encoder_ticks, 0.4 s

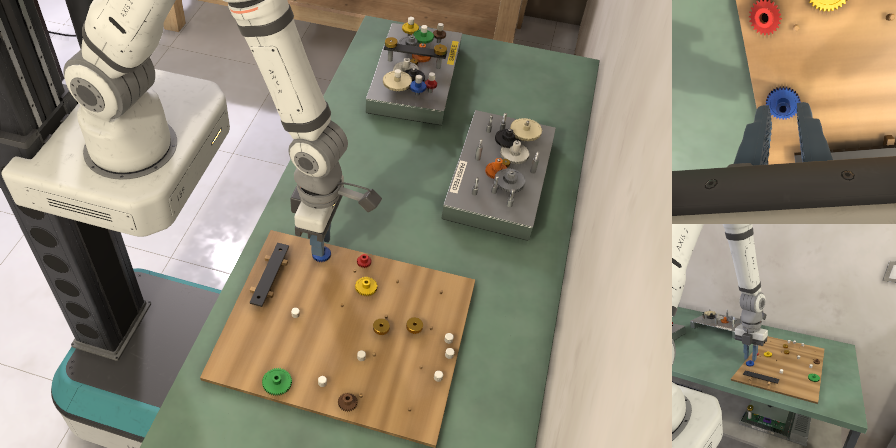R joints 9 28 132 1 21 -9, 439 -60 895, 0 0 -100, 0 -100 0, 22. Torso joints 545. Base. Camera 714 -822 1893, -20 62 -76, 95 31 0
2151,2362,3548,2056,2282,1940,22,545,0,0,2048

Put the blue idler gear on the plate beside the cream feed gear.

2150,2390,3549,2058,2252,1946,22,545,0,0,2048
